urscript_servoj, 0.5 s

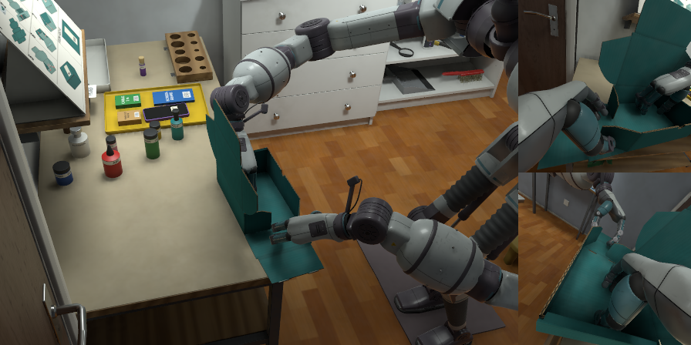R joints 89 36 -68 84 94 -66 -49, 761 -65 823, 0 0 -100, 5 100 0, 53, tips 21 21 153, 30 94 154, 6 95 154. L joints 41 43 -24 118 45 -52 60, 684 135 846, 9 -69 -72, -99 -13 0, 50, tips 21 -23 153, 29 -93 155, 6 -93 155. Torso joints 430. Base. Camera 1041 1092 1913, -20 -73 -66, -97 25 2
servoj([1.5497, 0.6224, -1.1828, 1.4718, 1.6342, -1.1460, -0.8577]) # right
rq_move(141) # right
set_thumb([0.021, 0.021, 0.153]) # right
set_index([0.030, 0.094, 0.154]) # right
set_middle([0.006, 0.095, 0.154]) # right
servoj([0.7232, 0.7467, -0.4148, 2.0543, 0.7825, -0.9060, 1.0533]) # left
rq_move(149) # left
set_thumb([0.021, -0.023, 0.153]) # left
set_index([0.029, -0.093, 0.155]) # left
set_middle([0.006, -0.093, 0.155]) # left
set_torso([0.430])
set_base([0.000, 0.000, 0.0000])

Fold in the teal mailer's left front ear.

servoj([1.5368, 0.6181, -1.1882, 1.4584, 1.6282, -1.1343, -0.8703]) # right
rq_move(125) # right
set_thumb([0.020, 0.019, 0.153]) # right
set_index([0.030, 0.103, 0.155]) # right
set_middle([0.005, 0.095, 0.155]) # right
servoj([0.7319, 0.7405, -0.4197, 2.0424, 0.7836, -0.9060, 1.0486]) # left
rq_move(150) # left
set_thumb([0.022, -0.023, 0.153]) # left
set_index([0.030, -0.093, 0.154]) # left
